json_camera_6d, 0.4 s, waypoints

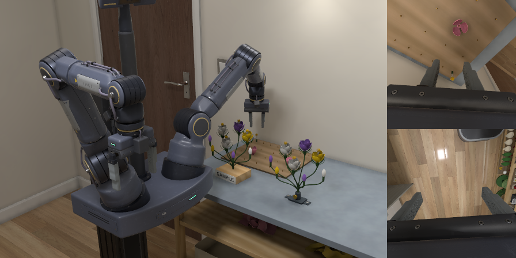R -147 119 1256, 4 93 36, 67 -30 68, 110. L 295 -21 2325, 6 89 45, -98 -3 20, 43. Base. Camera 973, -4 -93 -36
{"right": {"position": [-0.147, 0.119, 1.256], "rotation": [-0.743, -0.214, 0.635, 0.668, -0.296, 0.682], "gripper": 0.110}, "left": {"position": [0.295, -0.021, 2.325], "rotation": [-0.196, 0.452, -0.870, -0.978, -0.032, 0.204], "gripper": 0.043}, "base": [0.000, 0.000, 0.000]}

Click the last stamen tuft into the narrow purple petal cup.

{"right": {"position": [-0.147, 0.119, 1.256], "rotation": [-0.743, -0.213, 0.635, 0.669, -0.295, 0.683], "gripper": 0.110}, "left": {"position": [0.303, -0.009, 2.441], "rotation": [-0.195, 0.486, -0.852, -0.978, -0.033, 0.204], "gripper": 0.043}, "base": [0.000, 0.000, 0.000]}
